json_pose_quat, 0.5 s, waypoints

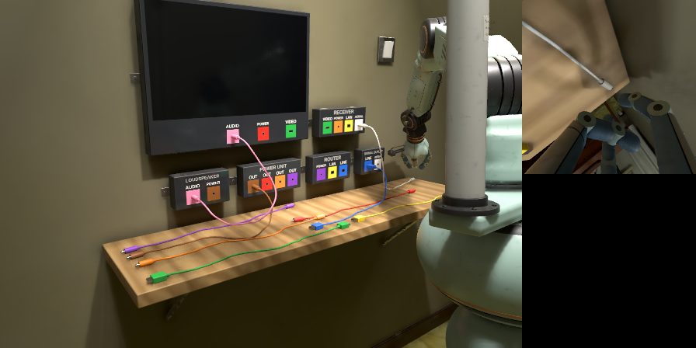R 523 -537 860, 29 -49 -82, 42 -71 57, 33, tips 0 28 103, 20 12 147, -20 11 147. Base. Camera -368 763 1171, 81 -54 -22, -56 -83 -1
{"arm": {"position": [0.523, -0.537, 0.860], "rotation": [0.289, 0.920, 0.252, 0.077], "gripper": 0.033, "thumb": [0.000, 0.028, 0.103], "index": [0.020, 0.012, 0.147], "middle": [-0.020, 0.011, 0.147]}, "base": [0.000, 0.000, 0.000]}

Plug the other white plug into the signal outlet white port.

{"arm": {"position": [0.531, -0.535, 0.840], "rotation": [0.289, 0.917, 0.264, 0.082], "thumb": [0.000, 0.029, 0.102], "index": [0.020, 0.011, 0.147]}}
